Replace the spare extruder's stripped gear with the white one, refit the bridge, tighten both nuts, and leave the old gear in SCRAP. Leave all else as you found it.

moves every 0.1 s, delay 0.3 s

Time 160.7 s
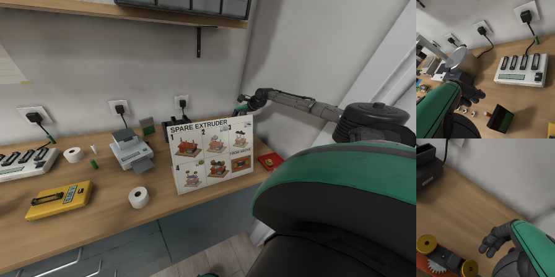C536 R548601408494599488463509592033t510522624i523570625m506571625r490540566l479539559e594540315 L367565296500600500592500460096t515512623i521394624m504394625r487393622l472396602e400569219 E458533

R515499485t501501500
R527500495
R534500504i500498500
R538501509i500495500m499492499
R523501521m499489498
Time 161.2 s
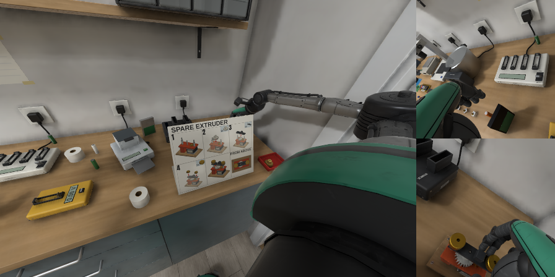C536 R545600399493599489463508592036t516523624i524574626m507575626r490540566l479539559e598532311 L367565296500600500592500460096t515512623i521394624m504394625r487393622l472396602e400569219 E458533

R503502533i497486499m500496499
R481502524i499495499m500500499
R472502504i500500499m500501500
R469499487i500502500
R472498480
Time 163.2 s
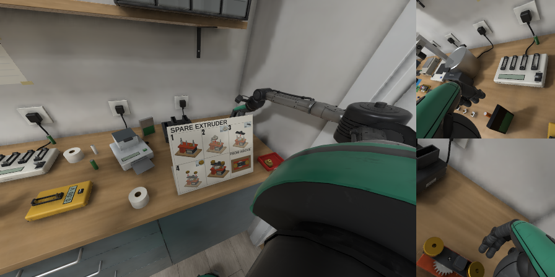C536 R545601406494599488463509592037t508518624i523570625m506570625r490540566l479539559e594540315 L367565296500600500592500460096t515512623i521394624m504394625r487393622l472396602e400569219 E458533

R526500495
R524500501t499500500
Ri500495499m498493499
R508501499m498488498
Ri499493498m499487497
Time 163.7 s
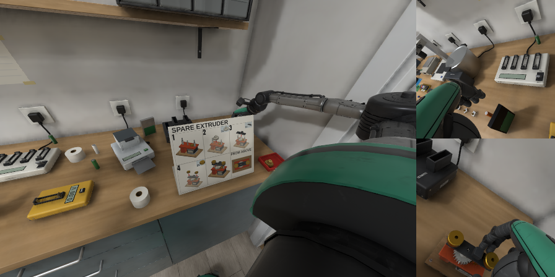C536 R547600400493599489462508592039t515523624i524575626m508579627r490540566l479539559e599532310 L367565296500600500592500460096t515512623i521394624m504394625r487393622l472396602e400569219 E458533

R505501499499500499500i497492498m499485496
R502501504501491500500i497491498m500484496
R498501510504479501500i497490499m500483496
R498501509504480502500i497491499m500484496
R499500505
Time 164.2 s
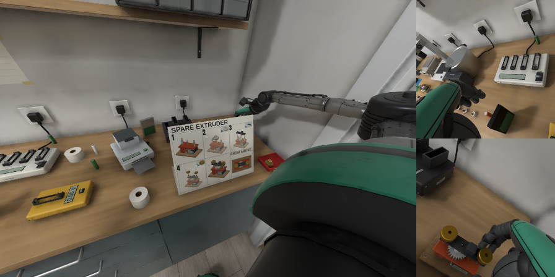C536 R548600400493599489461508592038t515523624i525575625m506578626r490540566l479539559e599532310 L367565296500600500592500460096t515512623i521394624m504394625r487393622l472396602e400569219 E458533

hold
Ri500499500m500496498
Rt500501500m500497499
Rt500504500i501502501m501501501
Rt500505500m501502501
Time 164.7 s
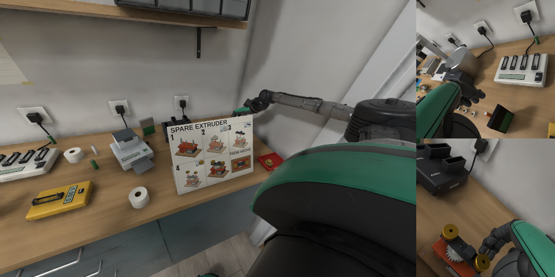C536 R547601404493599491443503582027t515523624i522566625m506565624r490540566l479539559e597537313 L367565296500600500592500460096t515512623i521394624m504394625r487393622l472396602e400569219 E458533

Rt500505500i501502500m500502501
Rt500505500
Rt500505500
Rt501509497i499494499m500495498r500500499
Rt503526489i498484496m500486494r500500498l500500498
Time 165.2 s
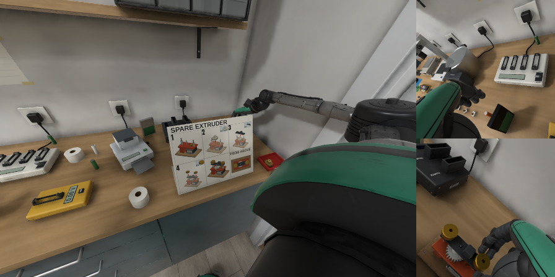C536 R547601404493599491443503582025t515528624i523569625m506567625r490540566l479539559e597537313 L367565296500600500592500460096t515512623i521394624m504394625r487393622l472396602e399569219 E458533

Rt505540478i497477492m499479490r500500497
Rt506543475i497477491m499478489r500500497l501500497
Ri497477491m499479490r500500497
R500499500500509500500t507546471i497474489m500477489r500500497l501501498
R500499500500521500500t507546470r500500497l501501498
